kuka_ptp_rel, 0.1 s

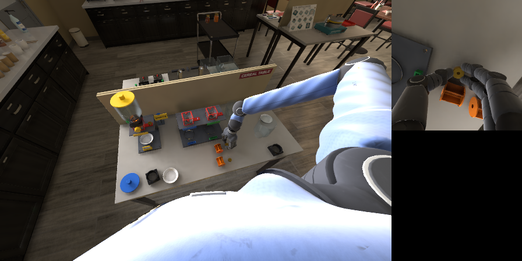R joints 79 58 -123 116 -52 -23 -57, 520 -374 47, 1 0 -100, -95 -31 -1, 14, tips 0 -18 176, 15 19 178, -15 18 177. Torso joints 870. Base. Head -15 56. Camera 125 -27 934, 54 -14 -83, -26 -97 0

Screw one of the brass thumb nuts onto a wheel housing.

PTP_REL {A1 1.70, A2 0.78, A3 0.87, A4 0.59, A5 -2.06, A6 1.41, A7 0.34}
GRIP(0.1)
